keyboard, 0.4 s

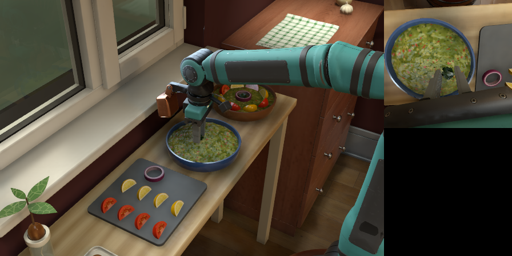R 24 794 1036, 0 100 -1, -36 -1 -93, 28. Camera 885, 0 60 80, 100 0 0

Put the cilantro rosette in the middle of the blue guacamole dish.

> d11 f29 w29 q3 x1
